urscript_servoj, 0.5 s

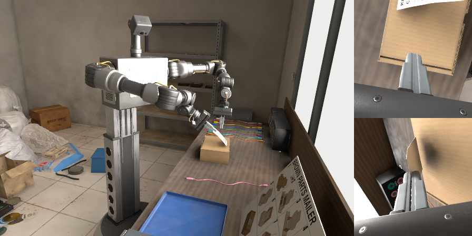R joints 78 -20 -102 92 -59 -64 65, 452 242 157, 67 47 -57, -50 -29 -82, 0. L joints 104 75 -122 124 -48 -1 -105, 419 368 139, 21 -37 -91, -86 -50 0, 0. Torso joints 834. Base. Camera 1167 -852 611, -65 70 -29, 73 68 3
servoj([1.3631, -0.3527, -1.7821, 1.6138, -1.0376, -1.1188, 1.1317]) # right
rq_move(255) # right
servoj([1.8132, 1.3109, -2.1356, 2.1656, -0.8369, -0.0243, -1.8312]) # left
rq_move(255) # left
set_torso([0.834])
set_base([0.000, 0.000, 0.0000])

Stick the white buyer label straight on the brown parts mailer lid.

servoj([1.2550, -0.3015, -1.8125, 1.6465, -0.8971, -1.2091, 0.9686]) # right
rq_move(254) # right
servoj([1.7964, 1.2418, -2.1291, 2.1602, -0.8136, -0.0462, -1.7754]) # left
rq_move(254) # left
